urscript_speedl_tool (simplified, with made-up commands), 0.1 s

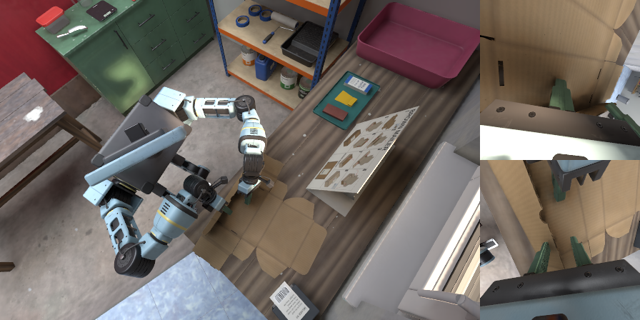R -173 952 211, 34 92 -20, 73 -39 -56, 41. L -85 1005 255, -17 83 -52, -51 -53 -68, 0. Base. Camera 1841, -11 91 41, 99 12 0

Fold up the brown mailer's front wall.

right: speedl(in_tool([-0.062, -0.016, -0.115, 0.31, 0.20, 0.56]), a=5)
right: rq_move(161)
left: speedl(in_tool([0.000, 0.000, 0.000, 0.00, 0.00, 0.00]), a=5)
left: rq_move(255)
set_base([0.000, 0.000, 0.00])
